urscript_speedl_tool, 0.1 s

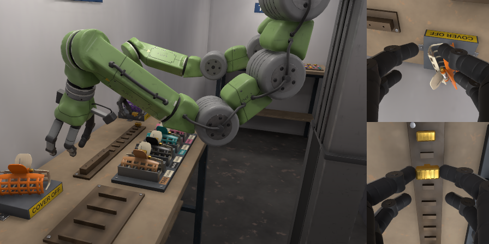R -184 398 1138, -1 100 0, 96 1 -27, 23, tips 18 -19 145, 18 20 147, -18 29 147, -18 -29 147. L -259 313 657, -29 92 25, -25 17 -95, 20, tips 19 18 147, 18 -18 147, -18 -40 147, -18 41 147. Base. Camera 1333, 2 35 94, 100 -4 0

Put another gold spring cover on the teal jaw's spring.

speedl(in_tool([-0.080, 0.118, -0.147, 0.00, 0.00, 0.00]), a=5) # right
rq_move(238) # right
set_thumb([0.000, 0.000, 0.000]) # right
set_index([0.000, 0.000, 0.000]) # right
set_middle([0.000, 0.000, 0.000]) # right
set_ring([0.000, 0.000, 0.000]) # right
speedl(in_tool([0.000, 0.000, 0.000, 0.00, 0.00, 0.00]), a=5) # left
rq_move(214) # left
set_thumb([0.000, 0.000, 0.000]) # left
set_index([0.000, 0.000, 0.000]) # left
set_middle([0.000, 0.000, 0.000]) # left
set_ring([0.000, 0.000, 0.000]) # left
set_base([0.000, 0.000, 0.00])
